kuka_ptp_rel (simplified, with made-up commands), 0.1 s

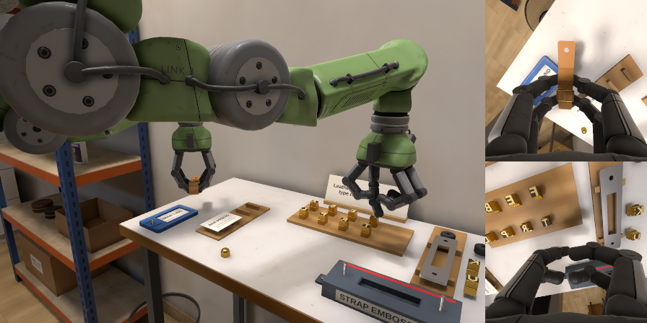R joints 20 -19 92 27 136 125 -140, 478 -344 90, 0 0 -100, -24 -97 0, 0, tips 0 1 147, 18 11 109, -18 11 108, -18 -11 109. L joints -22 -33 72 72 123 144 -82, 400 66 77, 1 -1 -100, 68 -74 1, 8, tips 18 11 145, 18 -13 146, -18 -13 146, -18 12 145. Torso joints 713. Base. Camera -103 -476 336, 76 59 -27, 61 -79 -1

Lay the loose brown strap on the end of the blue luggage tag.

R: PTP_REL {A1 -0.01, A2 0.10, A3 -0.08, A4 -0.05, A5 0.00, A6 -0.01, A7 0.02}
L: PTP_REL {A1 -1.25, A2 -6.28, A3 0.83, A4 5.01, A5 0.77, A6 -0.90, A7 -3.36}
L: GRIP(0.0)
